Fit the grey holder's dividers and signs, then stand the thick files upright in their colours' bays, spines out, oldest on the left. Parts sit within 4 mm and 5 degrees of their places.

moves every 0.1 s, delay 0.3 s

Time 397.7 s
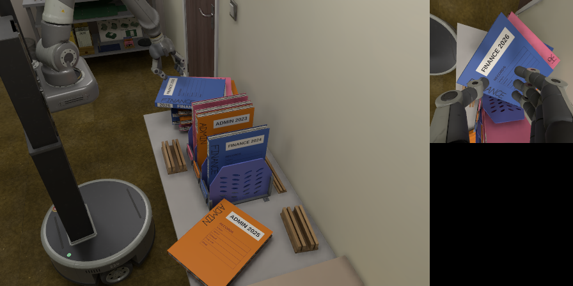C542 R452720617527596509585472545051t500462675i530535678m500536678r470536678e379575586

R486510509499509494500
R486510509500509493500
R486511509500509492500
R484512509500509491500
R483513509501509489500
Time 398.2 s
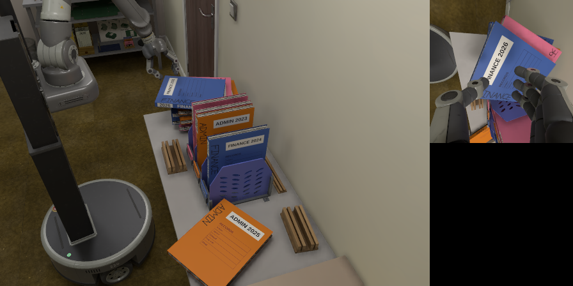C542 R445725623537593501589464530051t500462675i530535678m500536678r470536678e366580602

R483513507502508487500
R482514505503508485500
R484516502503507485500
R486516500504506485500
R490517497504506486500
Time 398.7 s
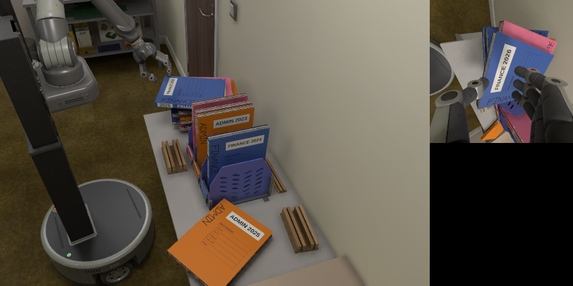C542 R437731628554584495584447513051t500462675i530535678m500536678r470536678e340595621

R493518495504505486500
R496517496504504488500
R501515496503503491500
R505511497502502494500
R504506498
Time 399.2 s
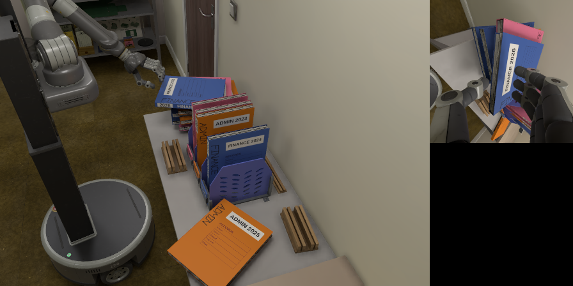C542 R431740627574566492566425499051t500462675i530535678m500536678r470536678e306628631

hold
R499501500500500500500
hold
R500500500
hold
